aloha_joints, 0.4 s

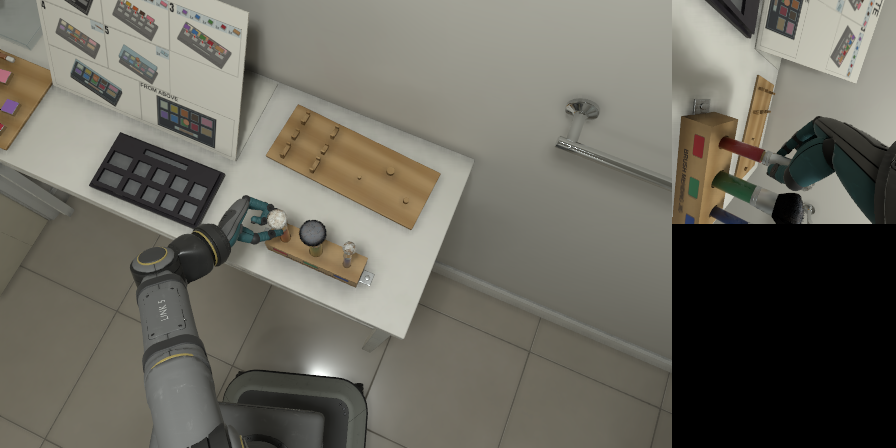R joints 28 10 56 125 -88 64 60, 468 3 130, 9 -80 -59, 100 7 5, 5, tips 14 27 103, 13 52 105, 5 38 53. Torso joints 524. Camera 229 -115 947, 29 3 -96, 9 -100 0
[0.491, 0.174, 0.981, 2.180, -1.530, 1.111, 1.051, 0.06, 0.014, 0.027, 0.103, 0.013, 0.052, 0.105, 0.005, 0.038, 0.053, 0.524]

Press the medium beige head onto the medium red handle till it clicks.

[0.479, 0.207, 0.971, 2.189, -1.561, 1.124, 1.082, 0.00, 0.017, 0.054, 0.092, 0.019, 0.024, 0.090, 0.005, 0.037, 0.053, 0.524]
